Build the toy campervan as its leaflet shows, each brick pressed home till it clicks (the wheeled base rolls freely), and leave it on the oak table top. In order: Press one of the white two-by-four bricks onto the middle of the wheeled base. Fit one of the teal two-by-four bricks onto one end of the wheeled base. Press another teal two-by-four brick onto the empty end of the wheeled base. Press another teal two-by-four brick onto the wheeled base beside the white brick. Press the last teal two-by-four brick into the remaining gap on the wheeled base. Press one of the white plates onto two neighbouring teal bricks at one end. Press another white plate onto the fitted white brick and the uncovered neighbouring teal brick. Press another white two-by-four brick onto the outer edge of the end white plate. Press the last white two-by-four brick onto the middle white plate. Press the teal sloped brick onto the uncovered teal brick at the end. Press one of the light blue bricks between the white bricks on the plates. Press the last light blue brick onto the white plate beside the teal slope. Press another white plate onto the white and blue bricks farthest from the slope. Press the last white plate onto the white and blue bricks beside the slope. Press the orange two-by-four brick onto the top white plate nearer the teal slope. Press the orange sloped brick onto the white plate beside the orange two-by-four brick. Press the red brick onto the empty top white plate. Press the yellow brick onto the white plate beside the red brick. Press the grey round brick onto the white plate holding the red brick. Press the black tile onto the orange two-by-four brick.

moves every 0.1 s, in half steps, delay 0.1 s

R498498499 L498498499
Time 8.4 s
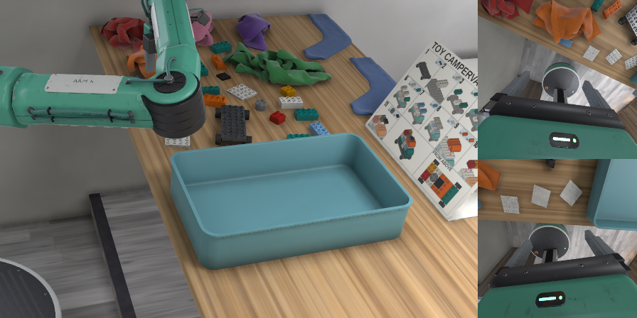C535 R476701610501600500555500417110e487659519 L436678694500600500556500417110e355645733

B500500497
B501499489
B503497478
B505496467
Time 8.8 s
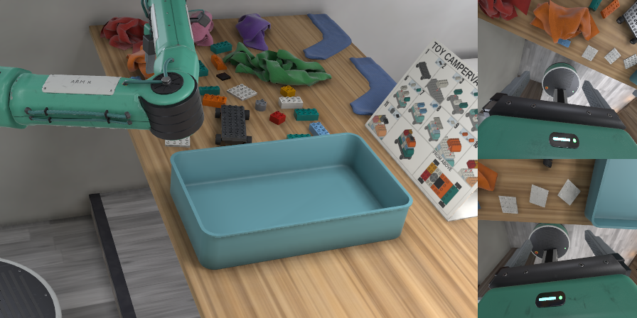C535 R477701606501600500553500415110e486659514 L440678691501600500553500415110e361645733

B506495457
B507493447
B508492439
B509491432
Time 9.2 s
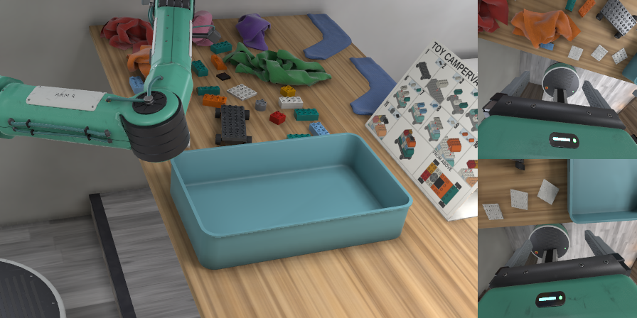C535 R483701588500600500542500409110e481659500 L456678677500600500542500409110e378645730

B510491426
B511490421
B511489418
B511489417
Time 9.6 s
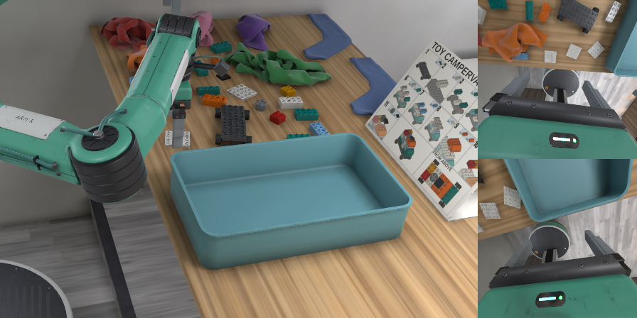C535 R486701552500600500518500402110e461659464 L482678645500600500519500402110e423645713

B510489417
B510490420
B510490423
B510491428
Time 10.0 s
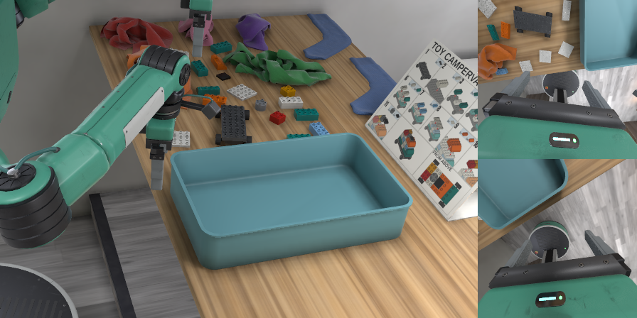C535 R482701521500600500497500400110e442659443 L497678613500600500498500400110e450645695

B509491435
B507493444
B506494452
B505495462
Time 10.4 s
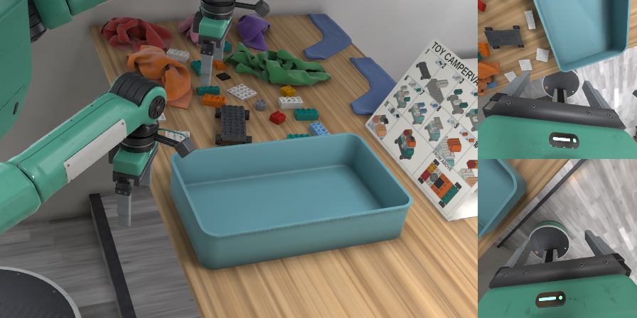C535 R473701496500600500479500402110e418659426 L505678583500600500480500402110e474645671

B504496473
B502498484
hold
hold
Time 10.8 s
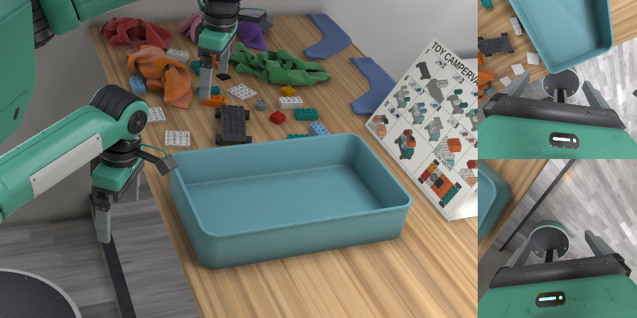C535 R468701487500600500473500404110e406659419 L506678572500600500473500404110e484645659

hold
hold
hold
L501498504500496500470
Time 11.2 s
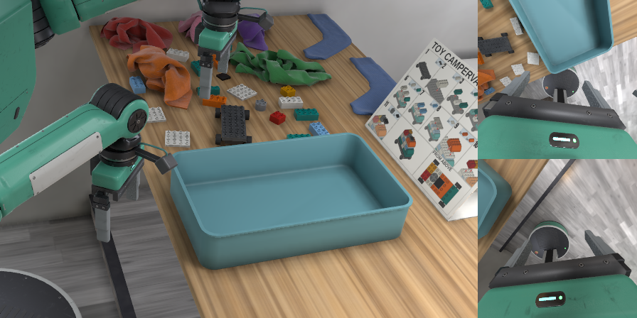C535 R468701487500600500473500404110e407659419 L506678572500600500473500404110e484645659

L505498511500488500500
L514498525500472500500
L525502537500454500500
L535514551500438500500
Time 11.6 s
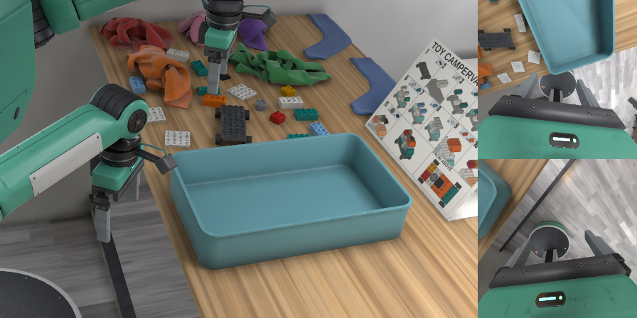C535 R468701487500600500473500404110e407659419 L509678577500600500493500400080e483645662

L541530558500428500500
L544552561500424500500e488520542
L544570563500422500500
L544584561500422500500
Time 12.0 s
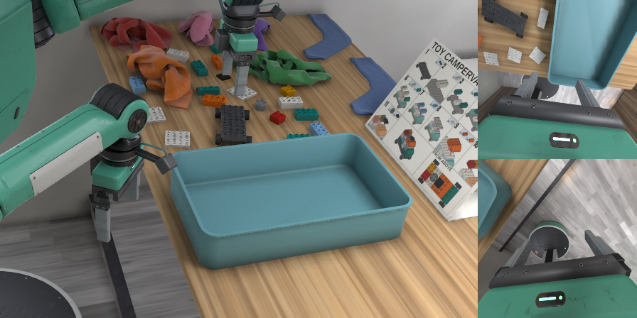C535 R468701487500600500473500404110e407659419 L518688589500600500545500411080e480650672

L544588561501422498500
L544590561501422498500
L542590562500424500500
L541590560500424500500e492534525
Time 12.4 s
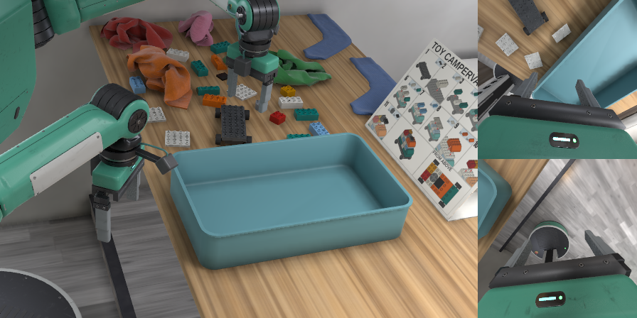C535 R469701487500600500473500404110e407659419 L527705600500600500582500443080e478656678

L543590559500424500500e493532520
L542588556500428498500e496534515
L535590551500434500500e498534511
L525588537500452498500
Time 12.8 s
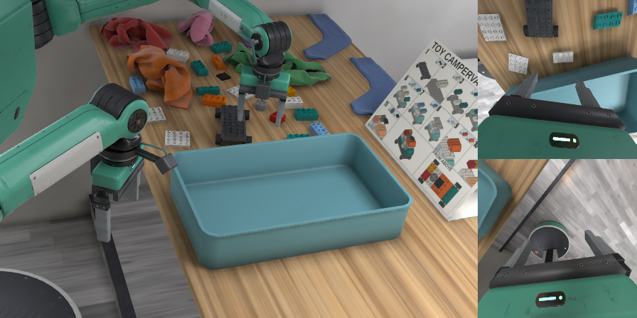C535 R469701487500600500473500404110e407659419 L536725613499600500600501494080e476664683

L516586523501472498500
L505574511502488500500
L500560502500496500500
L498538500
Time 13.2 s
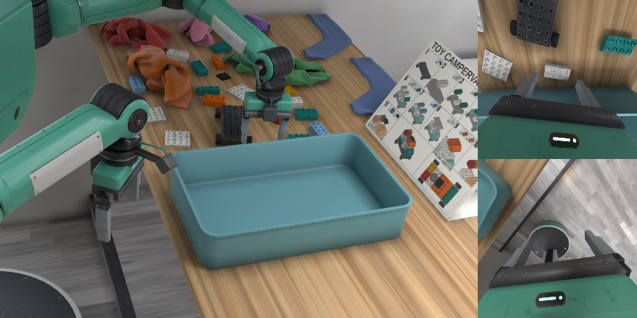C535 R469701487500600500473500404110e407659419 L539743617499600500599501513080e477672684

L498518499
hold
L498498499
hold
